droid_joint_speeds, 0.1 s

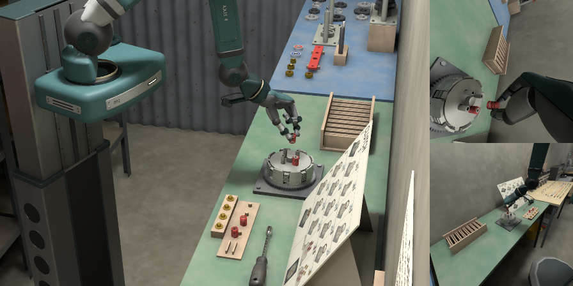R joints -40 43 129 -42 -49, 448 310 150, 56 -12 -82, 21 98 0, 4, tips 15 34 124, 16 62 125, 7 44 67. Torso joints 823. Base. Camera 1182 -1097 1041, -50 71 -50, 83 56 -2

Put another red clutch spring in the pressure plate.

[-0.09, 0.18, -0.23, 0.07, -0.03, 1.00, 0.000, 0.000, 0.000, 0.000, 0.000, 0.000, 0.000, 0.000, 0.000, -0.001, 0.000, 0.000, 0.00]
